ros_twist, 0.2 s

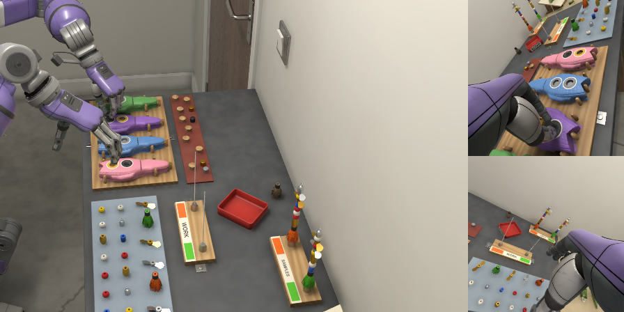R 521 -255 302, 0 0 -100, 100 0 0, 96, tips 15 -12 123, 21 106 124, 4 106 125, -13 107 122. L 450 174 68, 0 0 -100, -87 49 0, 3, tips 15 -33 125, 16 -58 126, 6 -45 64, -10 -42 56. Base. Camera 828 -1165 1088, -2 76 -65, 100 7 6

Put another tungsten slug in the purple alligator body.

right_twist: {linear: {x: 0.000, y: 0.000, z: 0.000}, angular: {x: 0.00, y: 0.00, z: 0.00}}
right_gripper: {position: 0.096}
right_thumb: {thumb_x: 0.000, thumb_y: 0.000, thumb_z: 0.000}
right_index: {index_x: 0.000, index_y: 0.000, index_z: 0.000}
right_middle: {middle_x: 0.000, middle_y: 0.000, middle_z: 0.000}
right_ring: {ring_x: 0.000, ring_y: 0.000, ring_z: 0.000}
left_twist: {linear: {x: 0.001, y: 0.000, z: -0.025}, angular: {x: 0.00, y: 0.00, z: 0.00}}
left_gripper: {position: 0.000}
left_thumb: {thumb_x: 0.000, thumb_y: 0.000, thumb_z: 0.000}
left_index: {index_x: 0.000, index_y: 0.000, index_z: 0.000}
left_middle: {middle_x: 0.000, middle_y: 0.000, middle_z: 0.000}
left_ring: {ring_x: 0.000, ring_y: 0.000, ring_z: 0.000}
cmd_vel: {linear: {x: 0.000, y: 0.000}, angular: {z: 0.00}}
